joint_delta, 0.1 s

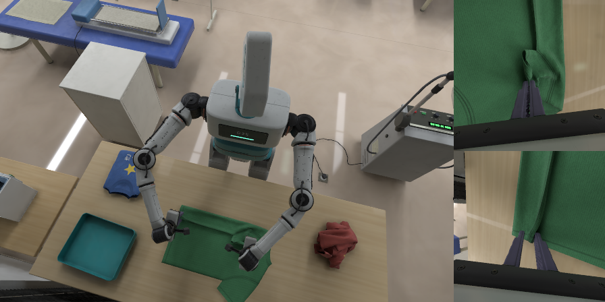R joints 86 27 -111 60 -65 92 -58, 456 -226 809, -48 2 -88, 88 -3 -48, 24. L joints 80 10 -97 45 -81 93 -57, 518 123 810, -32 2 -95, -95 3 32, 3. Torso joints 351. Base. Camera 700 32 2100, -45 -8 -89, -21 98 2

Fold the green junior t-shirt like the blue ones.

R508507502514487479506503 L505511500523487473510524 B500500500
